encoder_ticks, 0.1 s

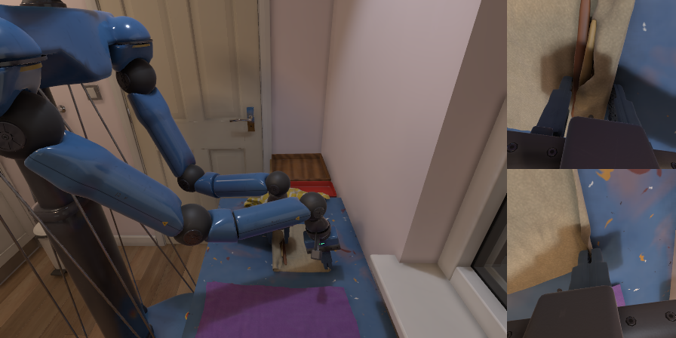R joints -20 34 58 -6 -78 -67, 657 -32 848, 26 -1 -97, 96 -5 26, 2. L joints -19 16 88 0 -104 -71, 509 69 851, 0 0 -100, -100 0 0, 44. Torso joints 708. Base. Camera 494 -612 1504, -7 87 -48, 100 6 -5
1823,2433,2705,1980,1165,1288,2,1832,2231,3047,2045,866,1242,44,708,0,0,2048

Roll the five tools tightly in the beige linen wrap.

1823,2433,2705,1980,1165,1288,4,1832,2234,3064,2045,845,1242,44,708,0,0,2048
